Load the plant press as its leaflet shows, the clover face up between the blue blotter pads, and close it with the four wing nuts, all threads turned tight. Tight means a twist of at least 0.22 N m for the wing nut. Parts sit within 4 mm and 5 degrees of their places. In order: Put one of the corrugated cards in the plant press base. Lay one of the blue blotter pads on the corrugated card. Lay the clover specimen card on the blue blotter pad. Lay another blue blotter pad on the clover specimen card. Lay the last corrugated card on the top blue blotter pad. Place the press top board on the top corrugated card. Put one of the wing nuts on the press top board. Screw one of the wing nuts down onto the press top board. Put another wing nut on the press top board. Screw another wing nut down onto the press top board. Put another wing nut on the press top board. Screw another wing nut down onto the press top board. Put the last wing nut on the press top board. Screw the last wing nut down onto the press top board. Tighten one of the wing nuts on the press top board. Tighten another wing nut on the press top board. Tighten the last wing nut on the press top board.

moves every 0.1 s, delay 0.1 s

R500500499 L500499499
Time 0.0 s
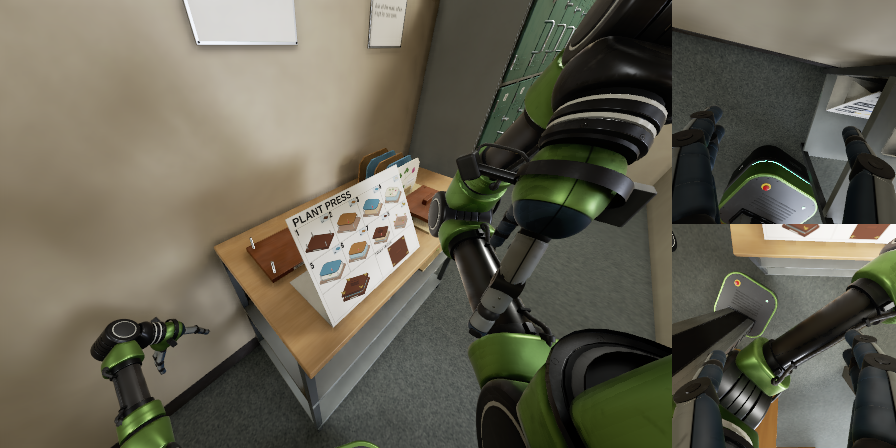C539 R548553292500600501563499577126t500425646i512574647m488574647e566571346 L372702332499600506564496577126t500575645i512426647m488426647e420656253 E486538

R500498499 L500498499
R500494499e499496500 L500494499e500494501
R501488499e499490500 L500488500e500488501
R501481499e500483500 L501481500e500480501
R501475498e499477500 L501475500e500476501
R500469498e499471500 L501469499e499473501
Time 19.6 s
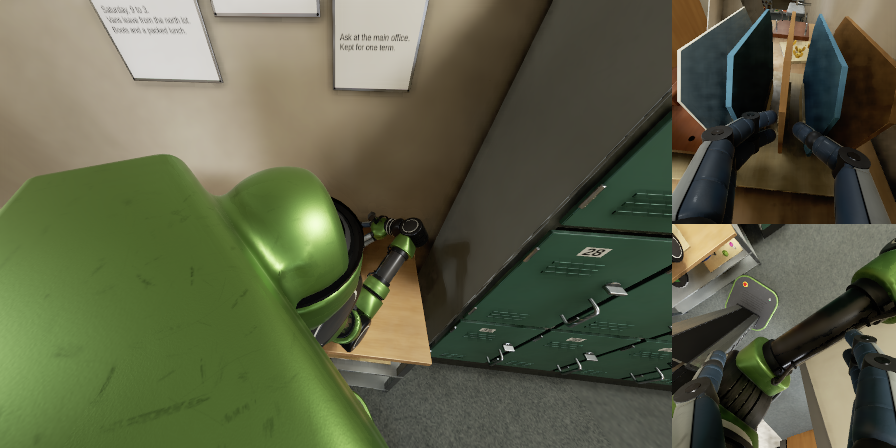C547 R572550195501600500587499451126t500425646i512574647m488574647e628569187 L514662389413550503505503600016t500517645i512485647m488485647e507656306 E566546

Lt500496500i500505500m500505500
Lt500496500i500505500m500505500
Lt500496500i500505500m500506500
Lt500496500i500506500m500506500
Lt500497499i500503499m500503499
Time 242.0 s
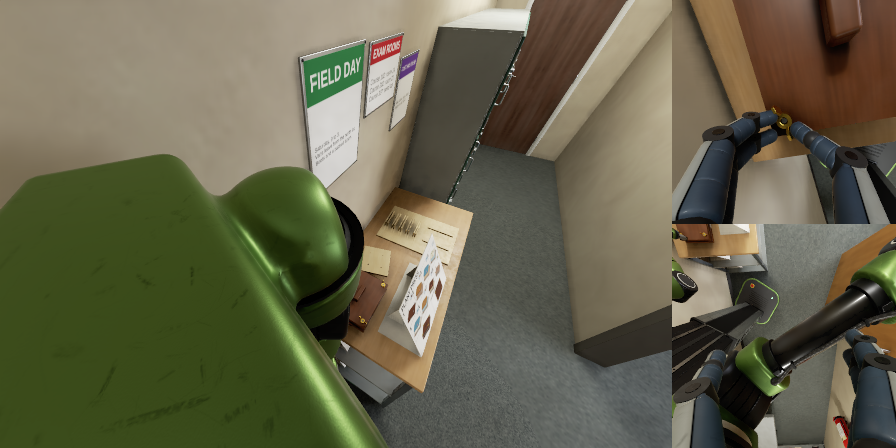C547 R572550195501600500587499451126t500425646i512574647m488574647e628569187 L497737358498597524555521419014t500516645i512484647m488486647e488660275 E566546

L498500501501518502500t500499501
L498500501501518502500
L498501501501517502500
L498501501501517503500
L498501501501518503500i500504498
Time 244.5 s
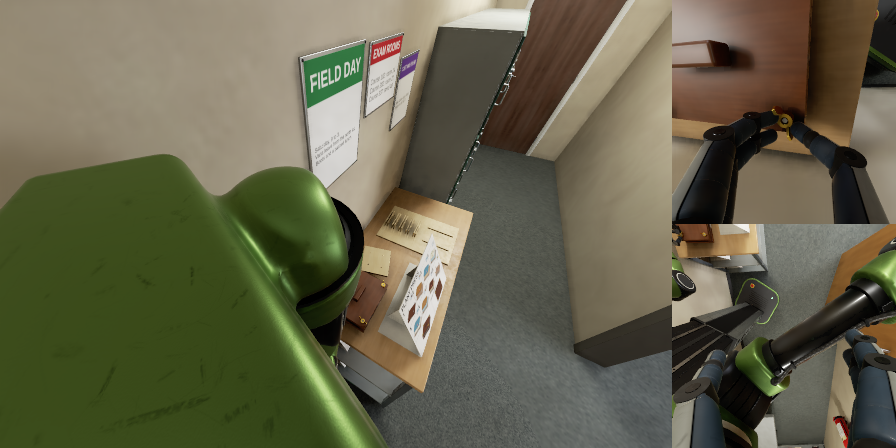C547 R572550195501600500587499451126t500425646i512574647m488574647e628569187 L497737360512597522435525428013t500516646i512486647m488486647e487660277 E566546

L500501499501518503500
L499500499501518502500i500504499
L499500499501518502500t500500499
L500501499501518502500i500504498
L500501499501518503500
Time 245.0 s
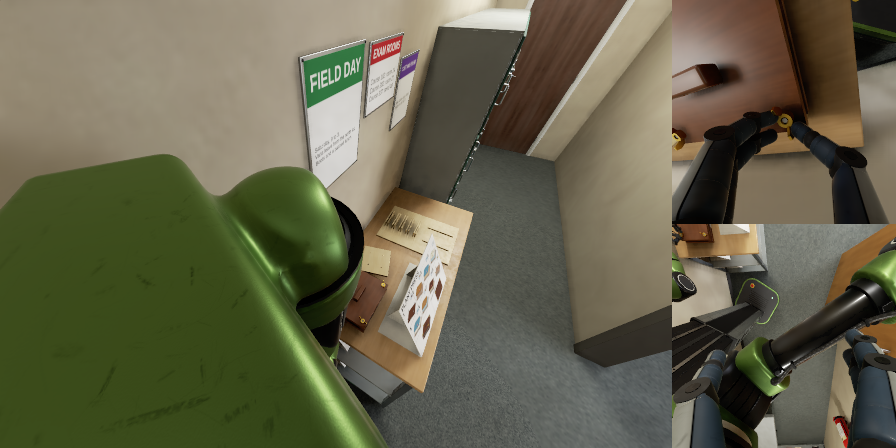C547 R572550195501600500587499451126t500425646i512574647m488574647e628569187 L497737361515597520418523448014t500517646i512485647m488486647e487660276 E566546

L500500499501518503500t500498500
L500500499501518503500
L500500499501517502500t500497499i500506498m500502499
L500501499501515502500t500494497i500508497m500504498
L499500500500496499500t500491496i500512496m500506498
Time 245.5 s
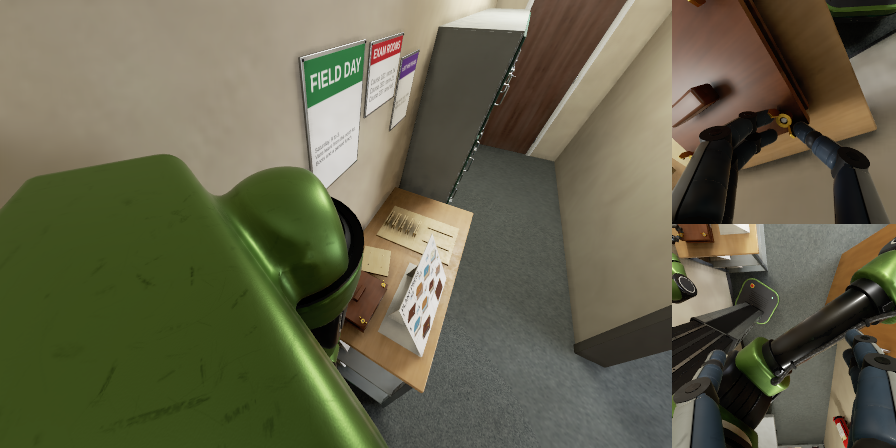C547 R572550195501600500587499451126t500425646i512574647m488574647e628569187 L497736361515597517407520469019t500519646i512480648m488486646e486660275 E566546

hold
hold
hold
hold
L501498498500495499500t500495499i500506498
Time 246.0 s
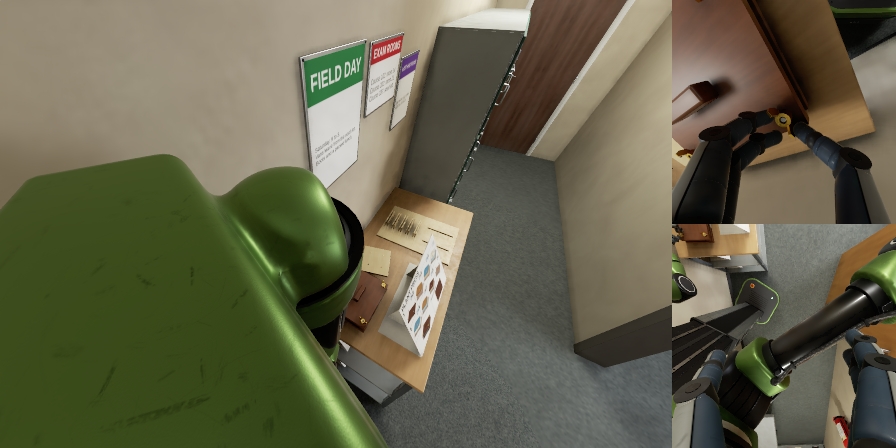C547 R572550195501600500587499451126t500425646i512574647m488574647e628569187 L497737361515597518409521465016t500519645i512481648m488492645e486660275 E566546

L502498498500488498500t500499500i500501500
L501495498501484497500t500501500i500498500m500498500
L501492498502485497500t500503500i500496500m500497500
L499486498504489497500t500504500i500495500m500495500
L500481498506494498500i500497500m500494501
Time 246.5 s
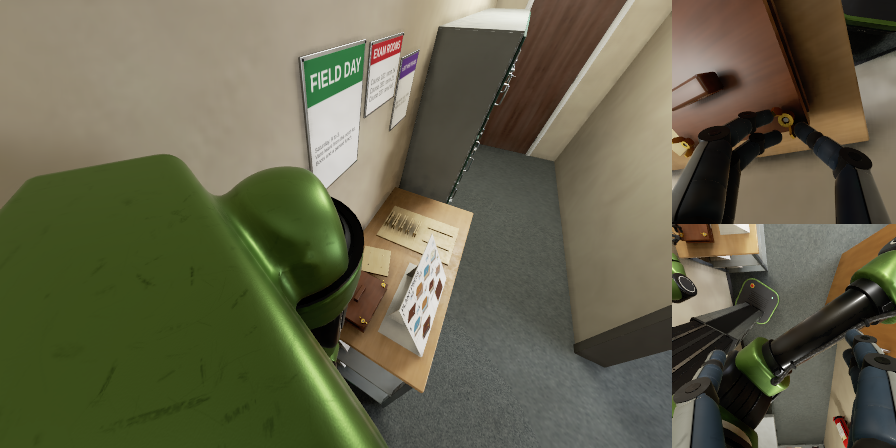C547 R572550195501600500587499451126t500425646i512574647m488574647e628569187 L498735360515597521415523452018t500520645i512480648m488491644e486660275 E566546

L502477500507495497500t500501500i500499500m500491502
L506475502508493496500i500501499m500492502
L515479504509485493500m500493501
L524484507510477490500
L531490509509471487500
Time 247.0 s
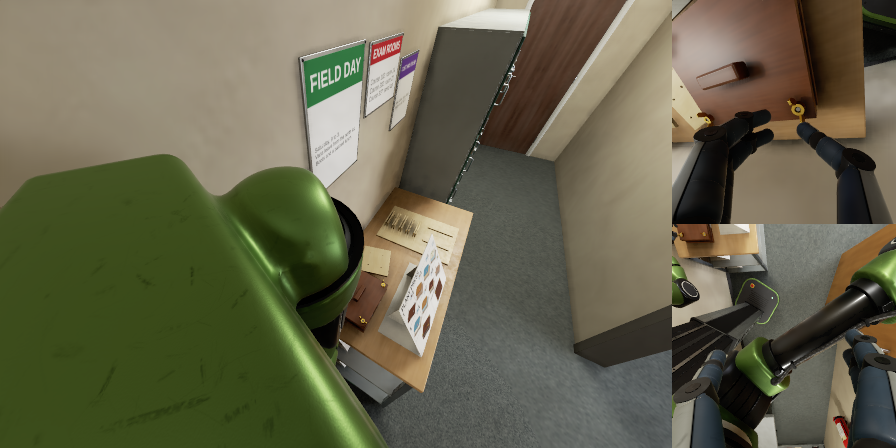C547 R572550195501600500587499451126t500425646i512574647m488574647e628569187 L500727361516593532423533445027t500523645i512478647m488481646e485659269 E566546

L535492511508468485500
L536494511506466485500
L537495512504466485500
L536497511501466485500
L536497512500466485500
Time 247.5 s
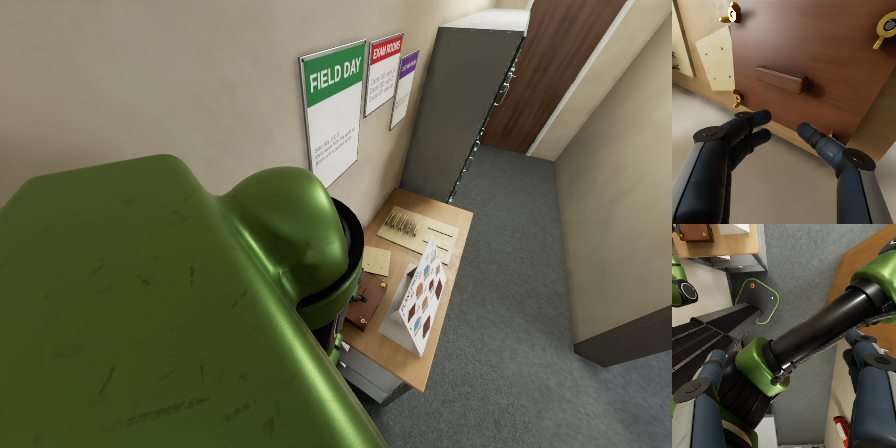C547 R572550195501600500587499451126t500425646i512574647m488574647e628569187 L514723366514586550462551423028t500523645i512478647m488479646e483659271 E566546

L535499512497465485500
L535500512495465486500
L534501512493465487500
L533502511491465487500
L532502511490465488500
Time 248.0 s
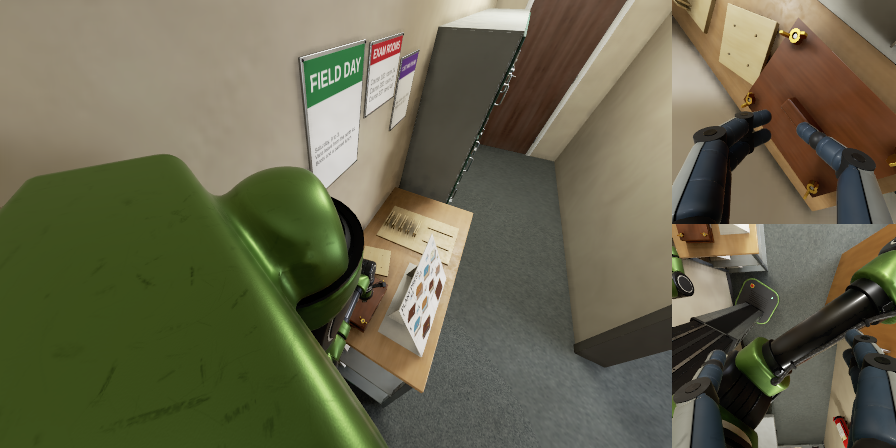C547 R572550195501600500587499451126t500425646i512574647m488574647e628569187 L530723371504586552515550415028t500523645i512478647m488479646e486660280 E566546

L531503511488466488500
L530503511486467490500
L528504511485467490500
L527505511483467491500
L526506511482467492500
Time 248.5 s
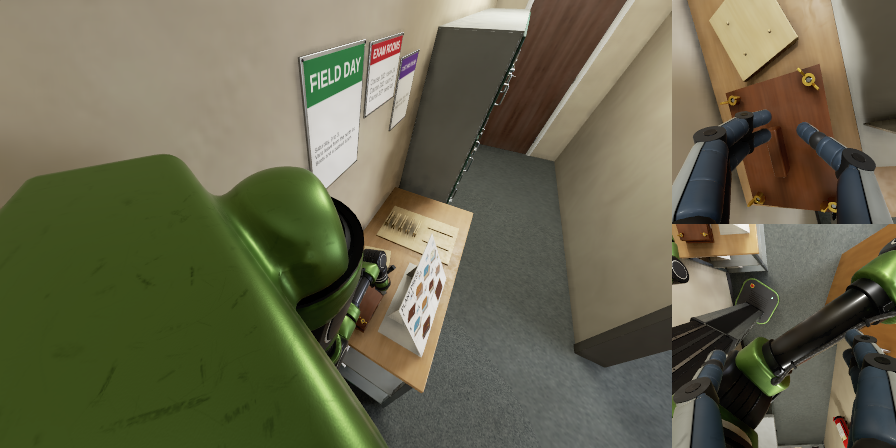C547 R572550195501600500587499451126t500425646i512574647m488574647e628569187 L543724376496593536562531428028t500523645i512478647m488479646e493660293 E566546

L524506511481468493500
L522507510481470494500
L518506508484475496500
L514505505487481497500
L508503503492489498500
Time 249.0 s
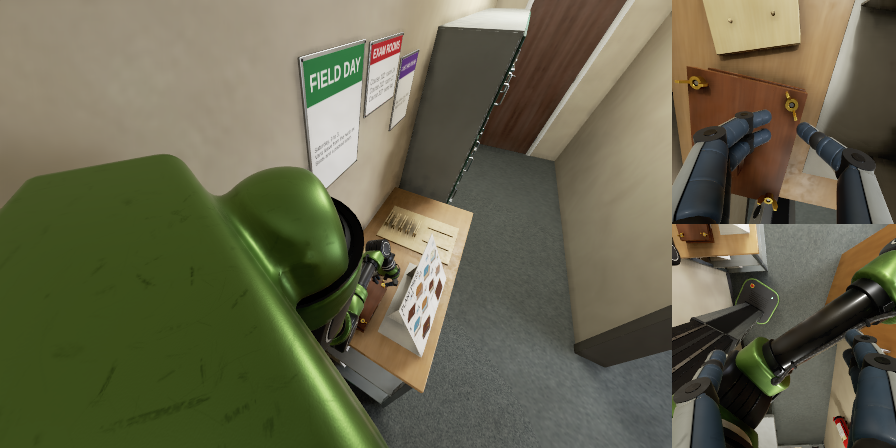C547 R572550195501600500587499451126t500425646i512574647m488574647e628569186 L553728379494600507591508459028t500523645i512478647m488479646e500657307 E566546

hold
hold
hold
L498506500500502500500t500496500i500504500m500503500
L498512500501504500500t500495500i500505500m500504500
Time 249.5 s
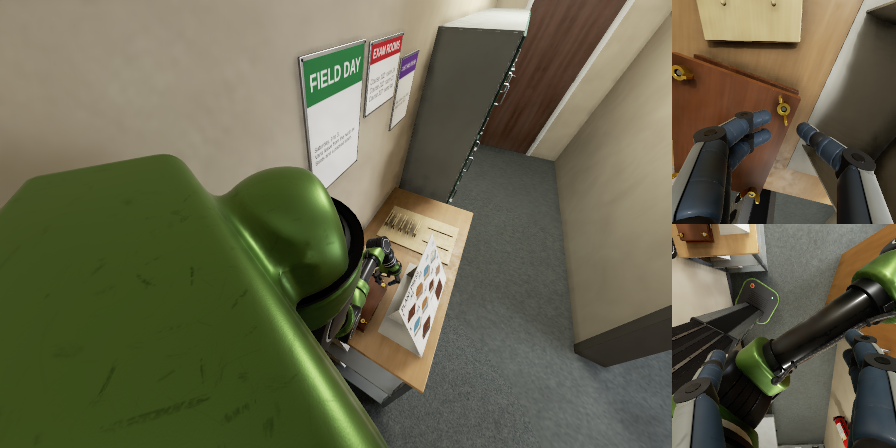C547 R572550195501600500587499451126t500425646i512574647m488574647e628569186 L555729380496600500594504467028t500523645i512478647m488479646e502656311 E566546

L498517500501506500500t500495500i500505500m500504500
L498517500501506499500t500496500i500505500m500504500
L498515500500505499500t500497499i500502499m500501500
L498512500500505499500t500491497i500507498m500507498
L499507500501508500500t500498500i500502500m500501500
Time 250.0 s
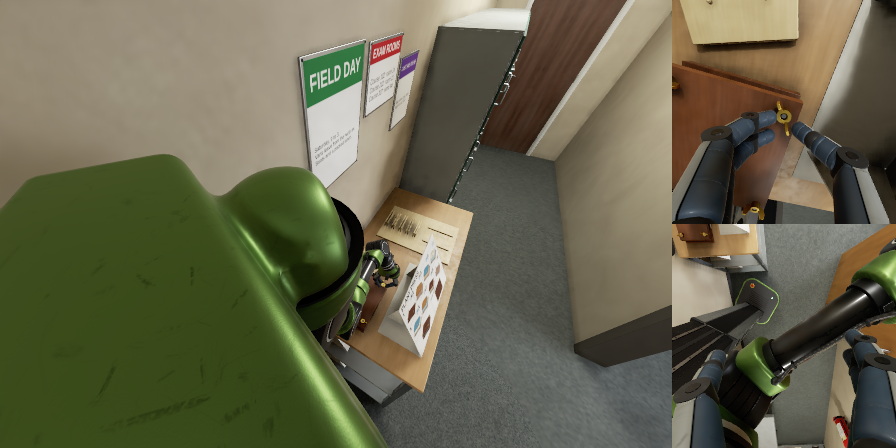C547 R572550195501600500587499451126t500425646i512574647m488574647e628569186 L555735380496600500592504461016t500517645i512484647m488483646e502655313 E566546

L499503499502514500500t500493498i500506499m500505499
L498501499502522499500t500495498i500505499m500504499
L497501499502529498500t500498499i500502499m500501500
L497501500502535498500t500498499i500503499m500501500
L497501500503539498500t500499500m500499500
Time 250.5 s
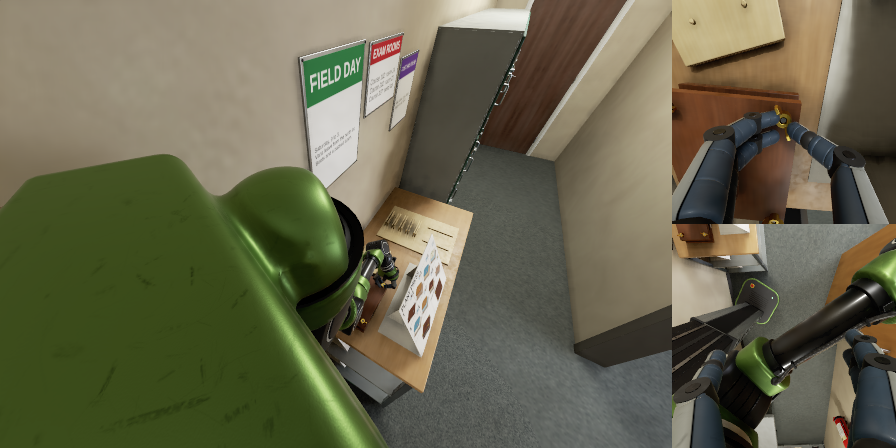C547 R572550195501600500587499451126t500425646i512574647m488574647e628569187 L555737381498600504581504441007t500512644i512487646m488489645e504654316 E566546

L497500500503541499500t500499500i500503500m500499500
L497500500503542499500
L497500501503542499500
L498501501503541499500t500499500i500502499
L498501501503538499500
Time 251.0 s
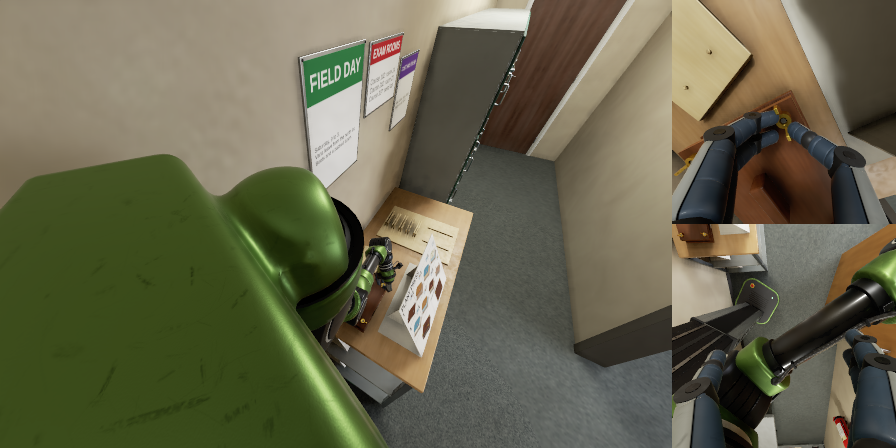C547 R572550195501600500587499451126t500425646i512574647m488574647e628569186 L554737381504600508535506407009t500513644i512486646m488488645e507651321 E566546

L498500501503535499500t500500501m500499501
L499500501503531499500
L499500501502527499500
L499500500502524499500t500499499
L500500500502521499500t500499499i500502500m500499500
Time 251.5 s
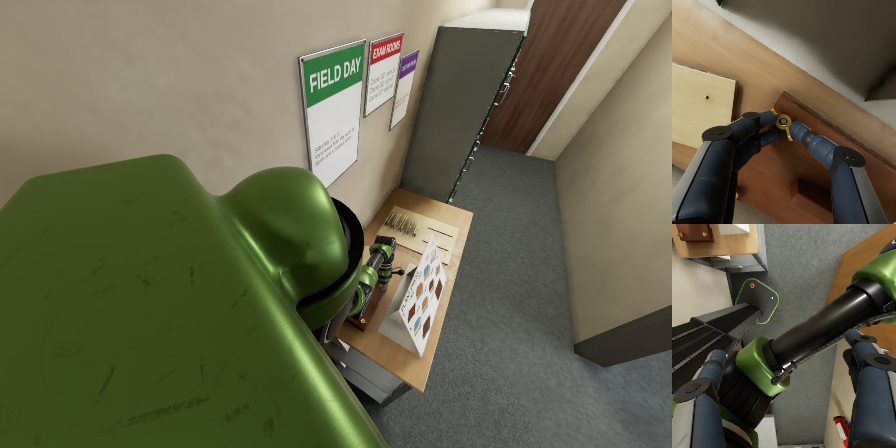C547 R572550195501600500587499451126t500425646i512574647m488574647e628569186 L553737382510599509486511401012t500514646i512485646m488486646e510649324 E566546

L500499500502520500500
L500499500502519500500t500499500
L500499500502518500500t500497500i500505499m500501500
L500500500502518499500t500496499i500506498
L500500500501518500500
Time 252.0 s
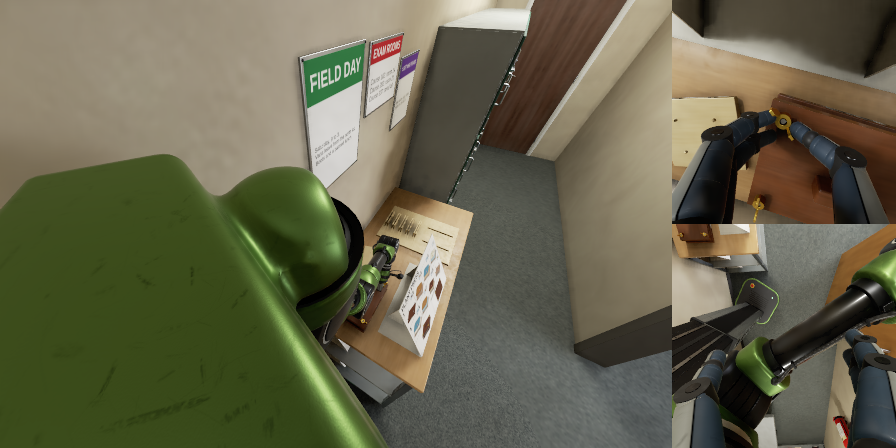C547 R572550195501600500587499451126t500425646i512574647m488574647e628569186 L554737382513599508459513410014t500515645i512483647m488486646e512649324 E566546

L500500500501518500500t500498499i500505499
L500499501502518500500m500499500
L500499500502518499500i500503499
L500499500502518499500t500499500
L500499500502518499500t500499500i500502499
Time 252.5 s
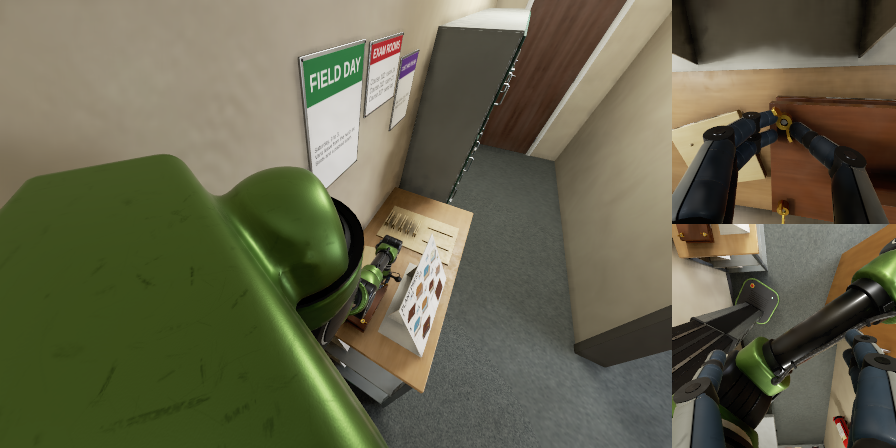C547 R572550195501600500587499451126t500425646i512574647m488574647e628569186 L554737382516598507437515424012t500515645i512485647m488486646e513648324 E566546

L500499500502518500500m500499500
L500500500502518500500
L500500500502518500500
L500499500501518499500
L500499500501518499500
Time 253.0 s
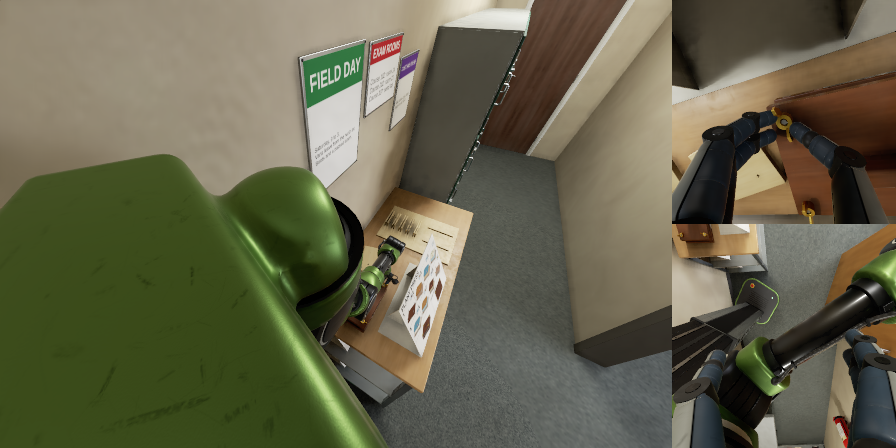C547 R572550195501600500587499451126t500425646i512574647m488574647e628569186 L554737383518598504420517443013t500515645i512484647m488485646e513649323 E566546

L500500500502517499500
L500500500502517499500
L500500499502517500500
L501499500502518500500
L501499499502518500500
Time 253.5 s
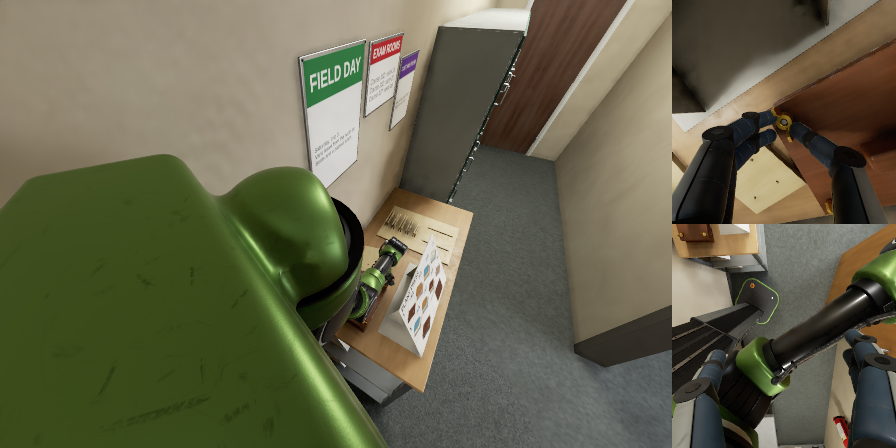C547 R572550195501600500587499451126t500425646i512574647m488574647e628569186 L554737383520598501408519466013t500515645i512484647m488485646e513649321 E566546

L500500500502518499500
L500500499502518499500
L500500499501518499500
L501500499501518499500
L501500499501518499500
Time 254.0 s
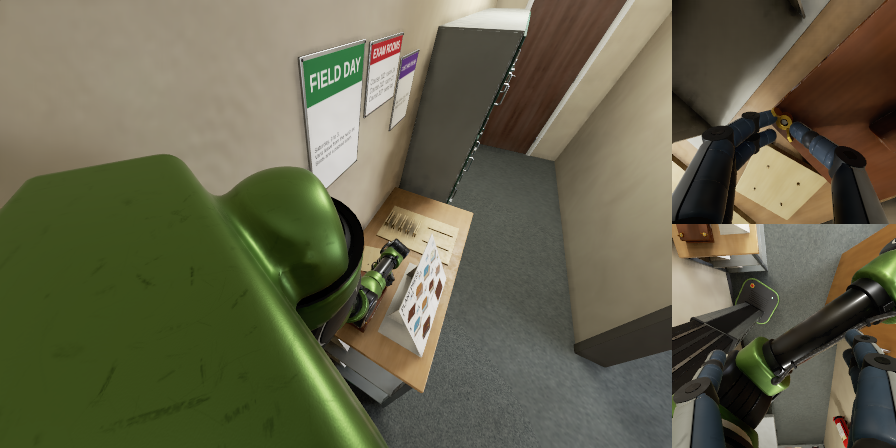C547 R572550195501600500587499451126t500425646i512574647m488574647e628569186 L555737383520598498402520491014t500515645i512484647m488485646e513650319 E566546

L500500499502518499500
L500500499502518499500
L500500499502518499500
L501500499502518500500
L501500499502518500500
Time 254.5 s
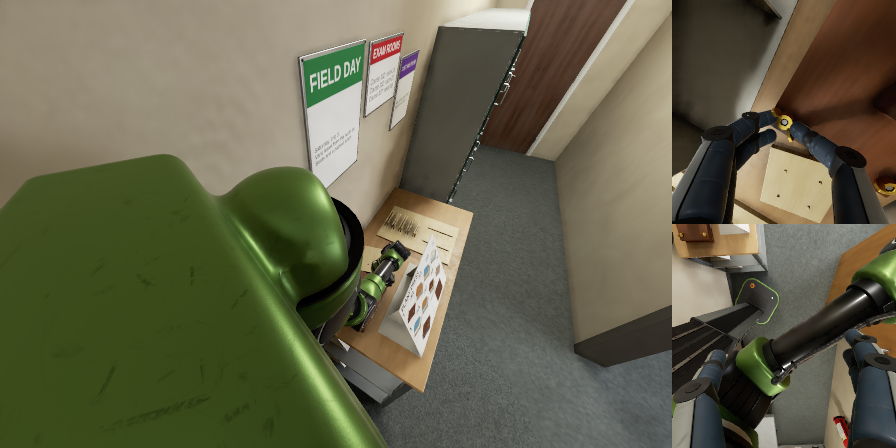C547 R572550195501600500587499451126t500425646i512574647m488574647e628569186 L555737383520598495404521517014t500515646i512484647m488485646e512652317 E566546

L501499499502518499500
L500499499501517499500
L500500499501517499500
L500500499502518499500
L501500499502518499500
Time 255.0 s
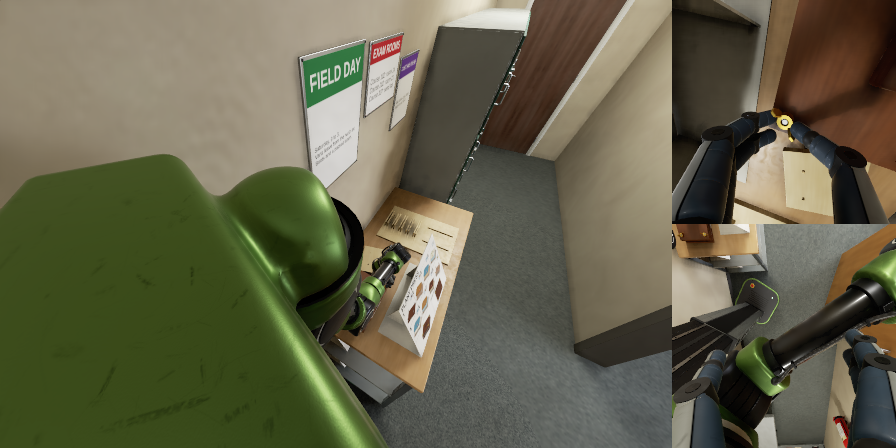C547 R572550195501600500587499451126t500425646i512574647m488574647e628569186 L555737383519598492411521541015t500516646i512484647m488485646e511653315 E566546

L501500499502518499500t500497499i500505499m500501500
L501500499502518499500t500495498i500507498m500502499
L501500498502518499500t500493497i500509497m500503499
L499500500500497500500
Lt500492498
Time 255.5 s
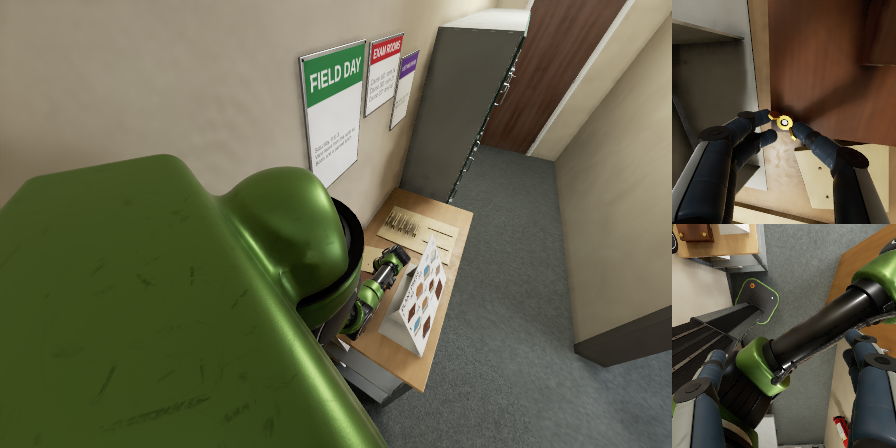C547 R572550195501600500587499451126t500425646i512574647m488574647e628569187 L556737383517598489424520562020t500518646i512477649m488486646e509654312 E566546

hold
hold
L500499501
L500499501500498499500t500496499i500508498
L501499502499491499500t500499500i500502500
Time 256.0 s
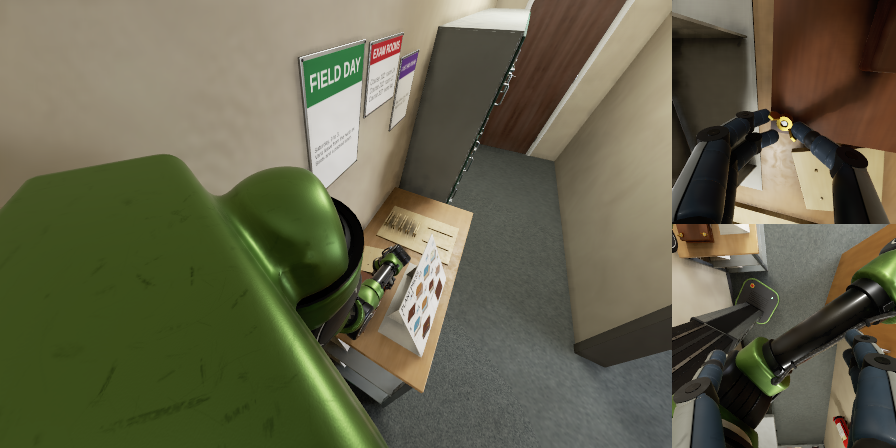C547 R572550195501600500587499451126t500425646i512574647m488574647e628569187 L555737383517598490419520556017t500517646i512477648m488488645e509654313 E566546

L501498503499485499500t500501500i500499500m500499500
L500495502501482498500t500503500i500497500m500497500
L500491501503484496500t500504500i500495500m500495500
L499485500506490494500t500506499i500494499m500493500
L497479499507495493500t500515499i500489499m500485501
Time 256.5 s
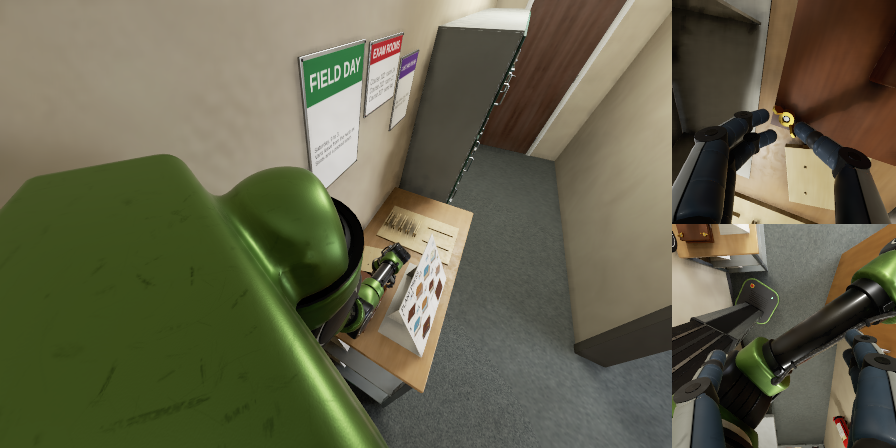C547 R572550195501600500587499451126t500425646i512574647m488574647e628569186 L556735384522597495411522539024t500521646i512475649m488485645e509654313 E566546

L496474498509498493500t500520499i500486498m500479501
L492468496510498493500t500515500i500490499
L484461493511497492500
L476454491512496492500t500502500m500495500
L470448489513495491500
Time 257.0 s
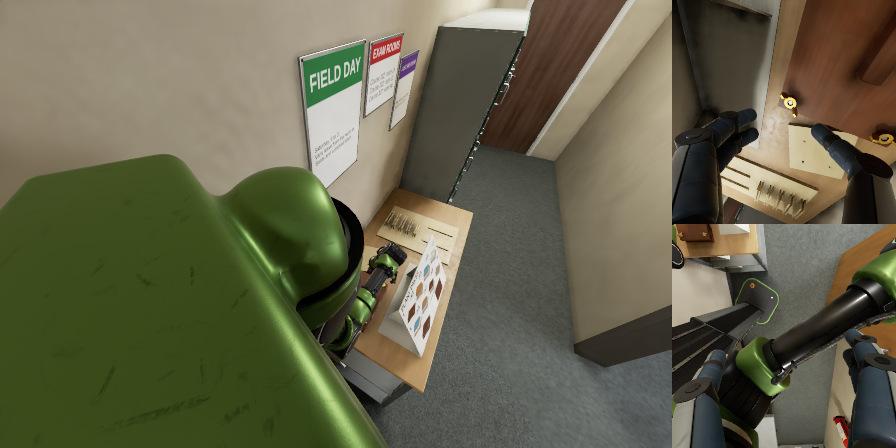C547 R571550195501600500587499451126t500425646i512574647m488574647e628569186 L553722383532594510411526539059t500539645i512462647m488464646e501658303 E566546

L467446489514495491500
L467445489514495490500
L469448489513495491500
L473456491511496492500
L479466493509497494500
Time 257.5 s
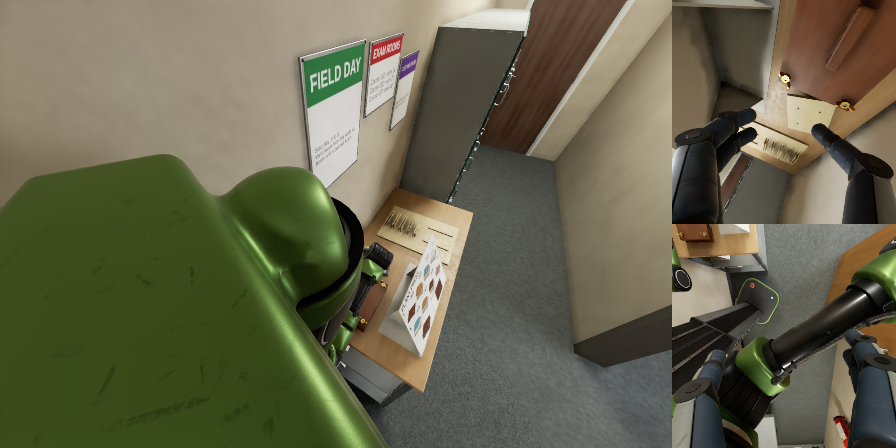C547 R572550195501600500587499451126t500425646i512574647m488574647e628569187 L540700379542585530412530538060t500539645i512462647m488463646e488660285 E566546

L487480496
hold
hold
hold
hold
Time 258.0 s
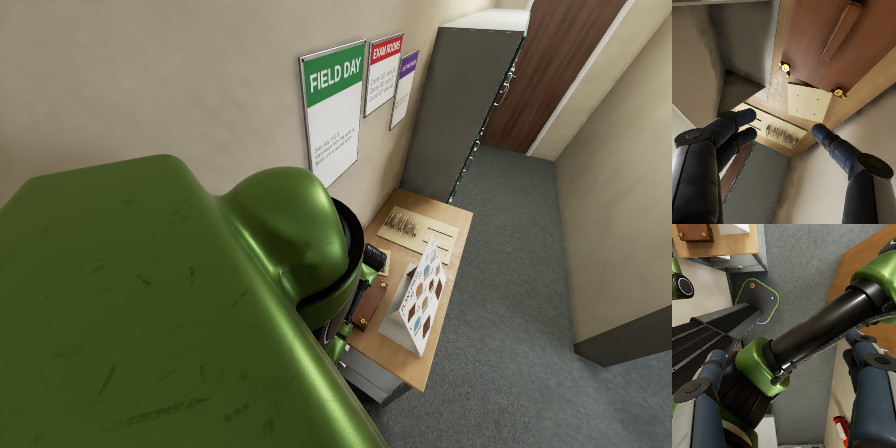C547 R572550195501600500587499451126t500425646i512574647m488574647e628569187 L536693378545582536413531538060t500539645i512462647m488463646e484660278 E566546

hold
hold
hold
hold
hold
hold
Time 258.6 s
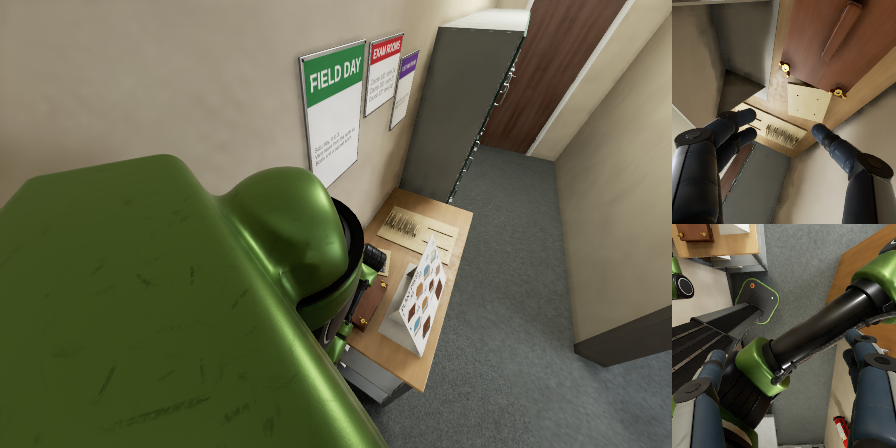C547 R572550195501600500587499451126t500425646i512574647m488574647e628569187 L536693378545582536413531538060t500539645i512462647m488463646e484660278 E566546

hold
hold
hold
hold
hold
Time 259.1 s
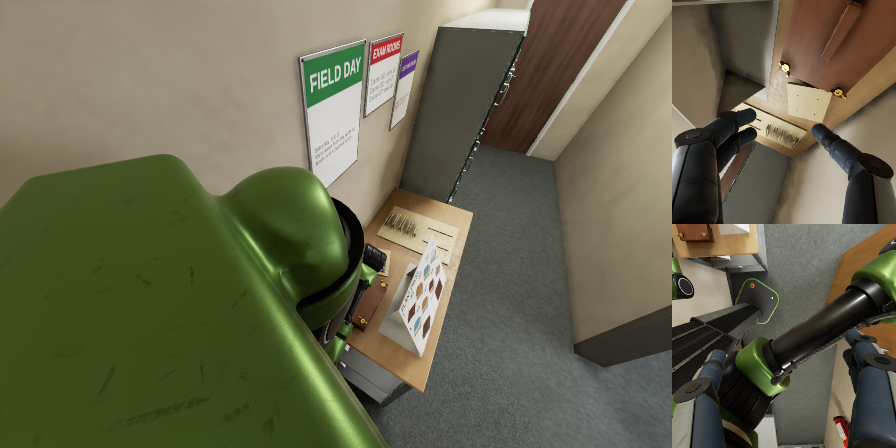C547 R572550195501600500587499451126t500425646i512574647m488574647e628569187 L536693378545582536413531538060t500539645i512462647m488463646e484660278 E566546

done
